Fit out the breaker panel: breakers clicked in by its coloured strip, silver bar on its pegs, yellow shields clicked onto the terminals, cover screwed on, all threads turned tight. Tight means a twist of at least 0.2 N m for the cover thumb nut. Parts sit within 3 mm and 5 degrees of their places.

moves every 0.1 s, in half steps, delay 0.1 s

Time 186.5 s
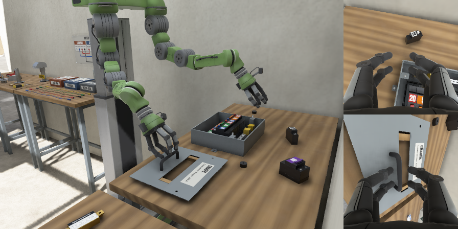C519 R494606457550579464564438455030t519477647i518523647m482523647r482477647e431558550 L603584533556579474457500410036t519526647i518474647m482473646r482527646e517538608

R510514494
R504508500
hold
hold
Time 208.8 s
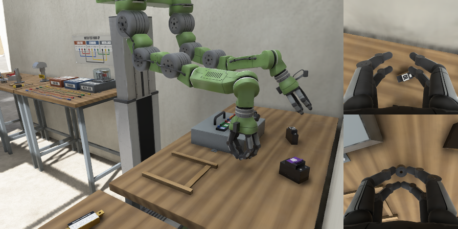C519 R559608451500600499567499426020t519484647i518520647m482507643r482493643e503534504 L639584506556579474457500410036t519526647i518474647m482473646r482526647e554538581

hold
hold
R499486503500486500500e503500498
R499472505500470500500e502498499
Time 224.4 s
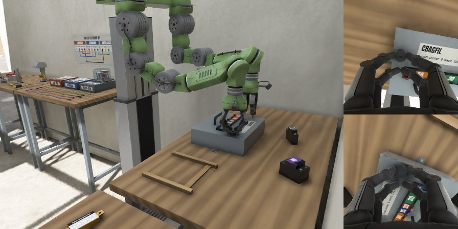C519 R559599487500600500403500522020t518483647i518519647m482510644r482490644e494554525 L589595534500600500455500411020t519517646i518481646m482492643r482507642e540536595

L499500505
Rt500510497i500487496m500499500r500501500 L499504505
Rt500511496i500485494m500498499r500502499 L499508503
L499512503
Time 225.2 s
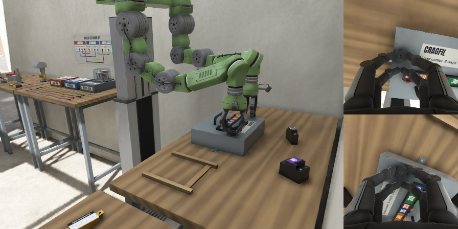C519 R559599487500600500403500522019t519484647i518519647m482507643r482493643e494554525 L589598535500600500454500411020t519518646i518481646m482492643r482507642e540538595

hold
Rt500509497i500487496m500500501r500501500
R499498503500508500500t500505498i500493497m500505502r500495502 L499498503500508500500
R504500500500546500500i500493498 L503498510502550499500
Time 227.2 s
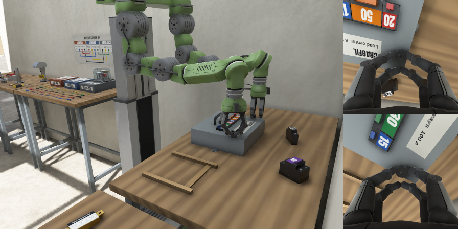C519 R557599480500600500599500485019t519485647i518520647m482507643r482493643e493540523 L598599531500600500551500586020t519517646i518481646m482492643r482507642e547546589

R485498509500612500500 L482498492500616500500
R486498511500612500500 L479500496500616500500
R488498514500610500500 L478498499499616498500
R490500515500610500500 L479498503499616498500
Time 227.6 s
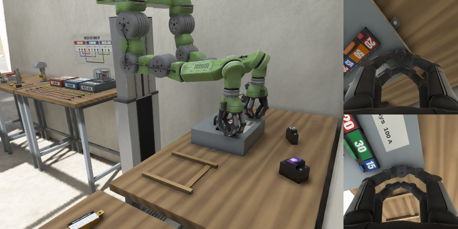C519 R555599482501600500555500416019t519485647i518520647m482507643r482493643e490536525 L595599528500600500599500516020t519517646i518481646m482492643r482507642e546549588

R495498515500610500500 L479498508500616500500
R498498515500610500500 L481498511500616500500
R500498516501612502500 L483498515500616500500
R504498514501612502500 L487498517502616499500
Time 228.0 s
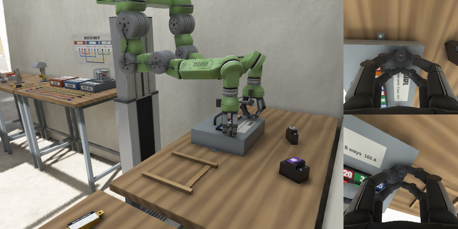C519 R555599484501600500475500403019t519484647i518520646m482507643r482493643e489532526 L591599529500600499575500434020t519517646i518481646m482492643r482507642e544553589

R505498513500602500500 L492498518502608499500
R501498509500564500500 L494498513500566500500
L497498507500522500500
hold
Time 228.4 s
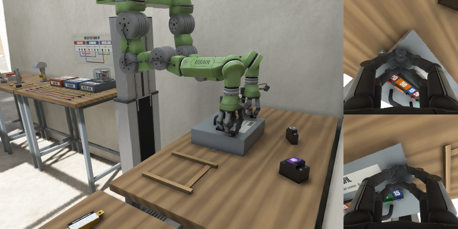C519 R556599486501600500419500442019t519484647i518519646m482507643r482493643e490529527 L589599532500600500513500401020t519518646i518481646m482492643r482507642e542556591

R496498505498500501500
L497498502500500500500
hold
Rt499508497i501489496 Lt499493497i501509497
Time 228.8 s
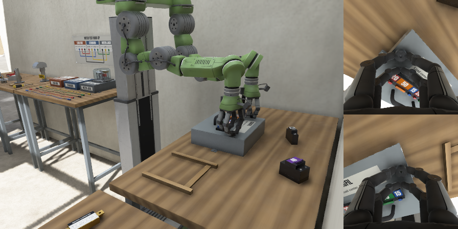C519 R556599486500600499417500444019t519484647i518519646m482507643r482493643e490528527 L589599532500600500511500401020t519518646i518481646m482492643r482507642e542556591

R495498503500498500500t500503499i500496499m500499500r500501500 Lt500498499i500503499
R495498503500494500500t500499500i500501500m500501500r500499500e503508498 L498498504500496500500t500501500i500499500m500499500r500501500
R495498503500482500500t500499500i500501500m500502500r500498500e502520499 L498498501500484500500t500501500i500499500m500498500r500502500e503498498
R492498502500464500500t500498500i500502500m500502500r500498500e501528497 L499498498500466500500t500502500i500498500m500497500r500503500e504494495
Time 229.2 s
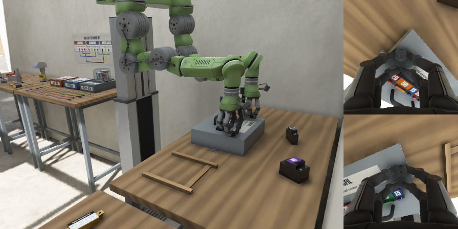C519 R556599486500600499419500441022t519482647i518520647m482507643r482492643e490529527 L589599532500600500514500401023t519519646i518480646m482492643r482507642e542556591

R489500497500434500500t500498500i500502500m500503500r500497500 L502498492500434500500t500502500i500497500m500497500r500503500
R489498493500404500500t500494499i500505499m500508501r500492501 L506498487500404500500t500503500i500496500m500496501r500504501
R491498489500390500500i500505499m500511502r500490502 L511498487500390500500t500503500i500498500
R495500487498390501500t499497499i500502500m500511503r500490503 L513500490499388498500t500501500m500493502r500508502
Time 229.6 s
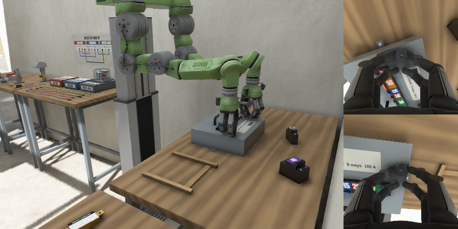C519 R554599485501600500463500407030t519478647i518524646m482513643r482487643e489534527 L590599530500600500565500424029t519522646i518477647m482488643r482511643e543553590

R496500486498390501500i500499501m500508503r500492503 L515498494499388498500m500492503r500509503
R499498487500388500500 L514498496498388501500m500492503r500509503
R502496487500388500500r500497501 L516498500498388501500m500494502r500506502
R505498488500388500500m500502500 L516498504499388498500m500496501r500504501
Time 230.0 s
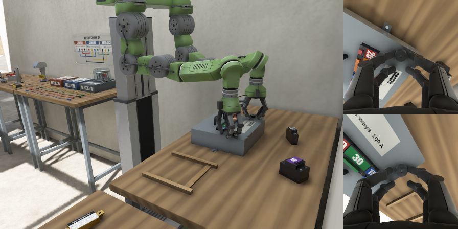C519 R554599482501600500545500411032t518476646i518524647m482522646r482478646e489537525 L593599528500600500600500498030t519523647i518477647m482480646r482520646e545549588

R508498490500390500500m500501500 L514498508499388498500
R509498492500390500500r500499500 L513498511500388500500
R513498495500390500500 L511498514500388500500m500499500
R515498498499388498500 L510498517500388500500
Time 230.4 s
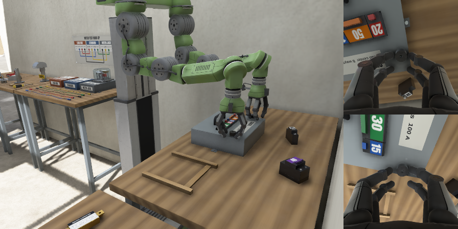C519 R556599479500600501596500474032t518476646i518524647m482523646r482477646e492539523 L597599529500600500567500574030t519523647i518477647m482477647r482523646e547545588

R513498502499388498500 L505500520500388500500
R512498505498390501500 L501498521500388500500
R511498507498390501500 L498498520500388500500
R512498512500388500500 L495498519500388500500
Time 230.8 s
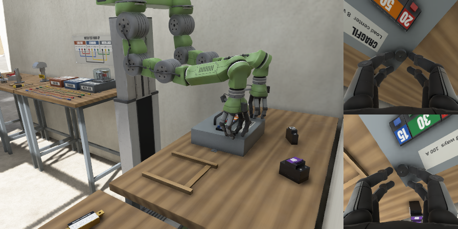C519 R560599479500600500584500554032t518476646i518524647m482523646r482477647e495542522 L598599533500600500489500599030t519523647i518477647m482477647r482523646e547541591

R510498513500388500500i500499499 L490498518500388500500
R506500515500390500500 L486500515500388500500
R503500517500388500500 L484500512500388500500t500501500
R500498516499388498500 L483498510499388498500
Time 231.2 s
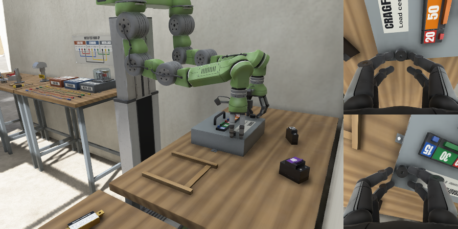C519 R562599482500600500515500599031t518476646i518523646m482523646r482477647e496545522 L596599537500600500418500557030t519523647i518477647m482477647r482523646e545538594

R498498515499390498500 L481498507499388498500
R494498517500390500500 L480498502500388500500
R490498515500388500500 L480498498498388501500
R489500513500388500500 L483498494500388500500
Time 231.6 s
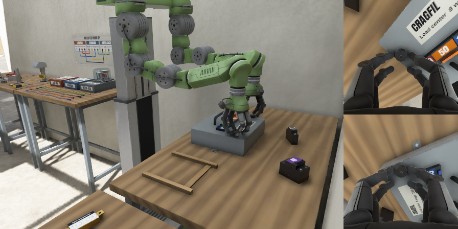C519 R561599485500600500437500577031t518476646i518523646m482523646r482477647e496548524 L593599537500600500403500477031t519524647i518477647m482477647r482523646e542535596

R488500512500388500500 L483500491500388500500
R486498508500398500500 L487498489500396500500
R489498504500436500500 L491500496500434500500
hold
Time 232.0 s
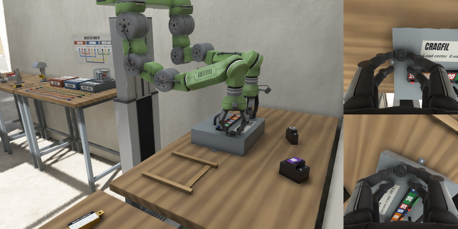C519 R559599487500600500401500511031t518476646i518523646m482523646r482477647e494552525 L590599535500600500447500415031t519524647i518477647m482477647r482523646e540530595

hold
L498498501
Rt500502500i500498500m500498500r500503500 Lt500497500i500503500m500503500r500498500
R498500504t500508500i500496500m500496500r500505500 Lt500492500i500505500m500505500r500495500
R496500505t500509500m500496500 L500500500t500495500m500505500
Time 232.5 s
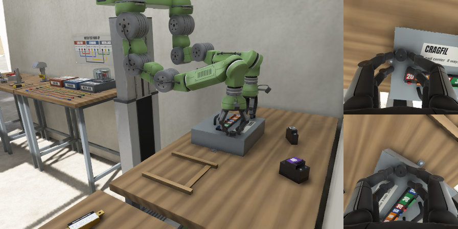C519 R559599487500600500400500507029t518477646i518522646m482522646r482478646e493553525 L589599535500600500451500413028t519522647i518478647m482478647r482522646e540530595

R496500505t500504500i500496500m500496500r500505500 Lt500495500i500505500m500505500r500495500e503506498
Rt500499500i500496500m500496500r500505500 Lt500501500i500501500m500505500r500495500
Ri500501500m500496500 Lt500498499i500503499m500502499r500499499
Rt500503499i500499500m500499500r500501500 Lt500494498i500508498m500505498r500495498
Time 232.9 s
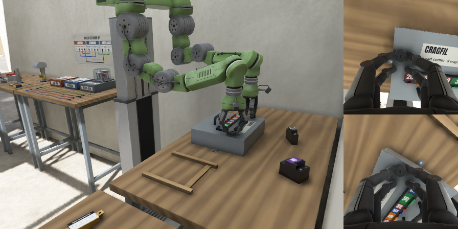C519 R558599487500600500400500507023t518480647i518519646m482518646r482484647e493553526 L590599535500600500451500413023t519519647i518480647m482484647r482516646e540531595

Rt500507498i500495498m500495498r500505498 Lt500490497i500512496m500509496r500491496
R500498500500508500500t500510497i500489496m500491496r500509496 L498498501500506500500t500490496i500514495m500510496r500490496
R504498500500548500500t500511496i500487495m500489495r500511495 L504498507500546500500t500489496i500514495m500508497r500492497
R510498497500590500500m500492497 L507498512500590500500i500515495
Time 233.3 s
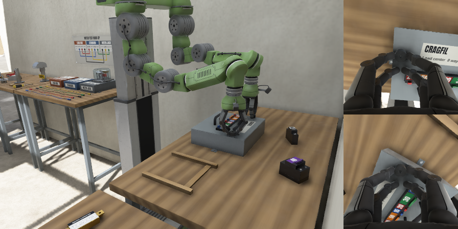C519 R559599487500600500401500514021t518481647i518518646m482511644r482490644e493553525 L590599535500600500445500416020t519518646i518481647m482493643r482508643e540531595

R512498493500610500500i500487496 L512498512500610500500t500490497
R513498490500614500500t500511497 L515498510500612500500
R509498488500614500500 L517498506500612500500
R505498485500614500500 L517498501500614500500
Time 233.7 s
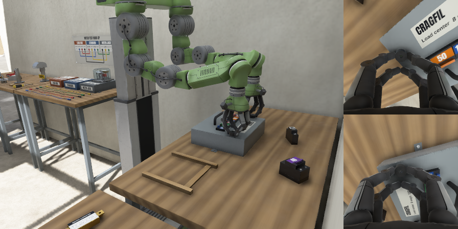C519 R562600485500600500443500582020t518482647i518518646m482507643r482494642e495549524 L593599537500600500402500482020t519518647i518482647m482493643r482507642e541534595

R501498483500616500500 L515498498500614500500
R499498482500616500500 L515498494500614500500
R495498484500616500500 L513498490500614500500
R491498485500614500500 L510498489500614500500
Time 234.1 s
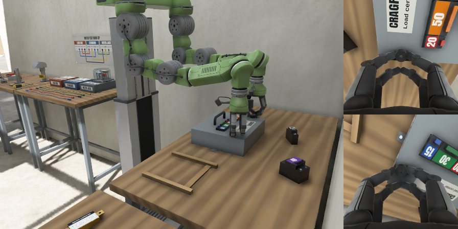C519 R562599482500600500526500597020t518483647i518519647m482507643r482494642e497544522 L597599536500600500422500563020t519518647i518482647m482493643r482507642e544536594

R487498487500614500500 L506498487500612500500
R486498488500616500500 L504498484499614498500
R483498491500614500500 L500498484499614498500
R481498495500614500500 L495498484500612500500
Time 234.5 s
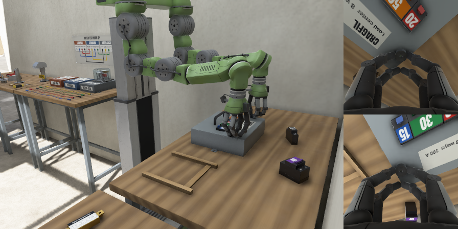C519 R560599479500600501590500543020t518483647i518519647m482507643r482494642e496540521 L598599533500600500497500600020t519518647i518482647m482493643r482507642e546539591

R480498498500614500500 L493500483500612500500
R479498501500616500500 L489498486500614500500
R480498505500616500500 L486498488500614500500
R482498508498614501500 L483500491500614500500
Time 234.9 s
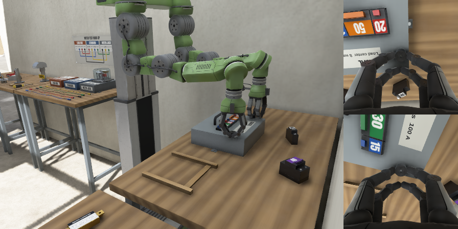C519 R556599479501600501591500458020t518483647i518519647m482507643r482494642e492536522 L597599529500600500573500568020t519518647i518482647m482493643r482507642e547541589

R486498511498614501500 L483498494500614500500
R488498514500614500500 L480498498500612500500
R490498515500614500500 L480498502500612500500
R494498517500616500500 L480498505500614500500
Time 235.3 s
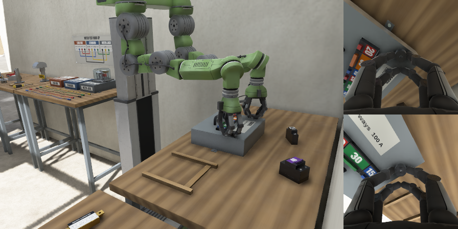C519 R554600482500600500528500404020t518482647i518518647m482507643r482494642e490533525 L593599528500600500599500489020t519518647i518482647m482493643r482507642e545545588

R497498518500616500500 L482498508500614500500
R500498516500616500500 L484498512500614500500
R505498516500614500500e504488500 L488498514500612500500e498550504
R506498515500606500500 L490498515500606500500
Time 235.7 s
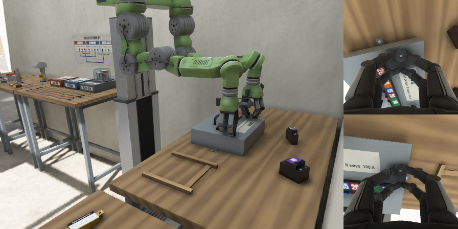C519 R555599485500600500444500417020t518481647i518518646m482507643r482494642e489529526 L590599530500600500556500417020t519518647i518482647m482493643r482507642e543549590

R504498507500566500500 L494498510500566500500
R499498503500524500500
R497498502
hold
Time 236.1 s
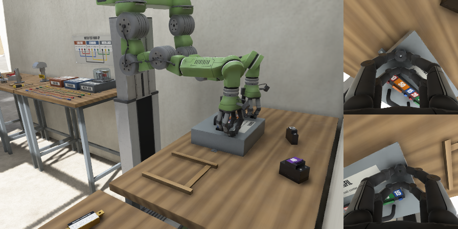C519 R556599487500600500416500446020t518481647i518518646m482507643r482494642e490528527 L589599532500600500520500402020t519518647i518481647m482493643r482507642e543555591

Rt500509497i500491497m500498500r500502500 Lt500492497i500511496
Rt500503499i500497499m500499500r500501500e502508499 Lt500498499i500504499m500501500r500499500
R496498500500496500500t500499500i500501500m500501500r500499500 L498498501499496498500t500501500i500499500m500499500r500501500
R493498500500484500500t500499500i500501500 L497498499499484498500t500502500i500499500
R492498498500466500500t500499500i500502500m500502500r500498500 L498498497500468500500t500502500i500498500m500498500r500502500
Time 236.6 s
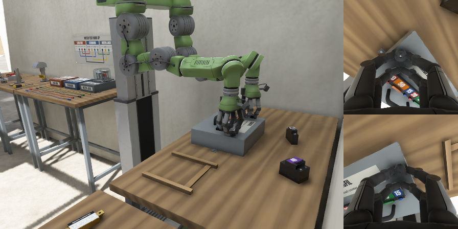C519 R556599487500600500416500445022t518480648i518518647m482507643r482493643e490529527 L589599532500600500521500402022t519518647i518480647m482493643r482507643e543556591

R491500493500434500500t500499500i500503500m500503500r500497500 L503498493500436500500t500502500i500498500m500497500r500503500
R489500490500404500500t500496499i500506500m500508501r500491501 L507498489500404500500t500505500i500495500m500491501r500508501
R490498487498390501500i500504500m500511502r500489502 L510500489500392500500t500504500i500497500m500489503r500511503
R494498485500388500500t500498499i500502500m500510503r500489503 L513498490500390500500t500502500m500489503r500511503
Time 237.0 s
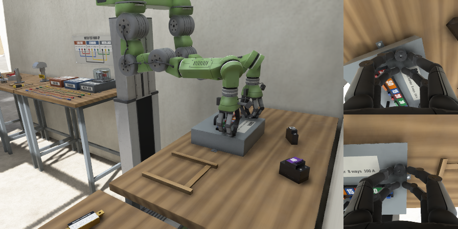C519 R554599485500600500451500413028t518477648i518521647m482511643r482489643e489531526 L590599530500600500563500422028t519522647i518477647m482489643r482511643e543553589

R498498485500388500500t500501500m500508503r500492503 L515498494500390500500i500500499m500492502
R502498485499388498500 L515498498500388500500i500501499m500495501r500505501
R505500485500390500500t500501500m500503501r500497501 L515498502499390498500m500497501r500503501
R507498489500388500500 L516498507499390498500
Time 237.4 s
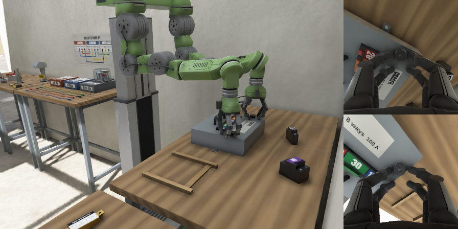C519 R554599481500600500532500405031t518476647i518523647m482522646r482478646e489534525 L593599528500600500600500495032t519524647i518476647m482478646r482521646e546548588

R511498491500388500500 L513498511500390500500
R512498493499388498500 L512498512500388500500
R514498496499388498500e509506495 L511498514500390500500e506492506
R516498500498390501500 L507498517500390500500
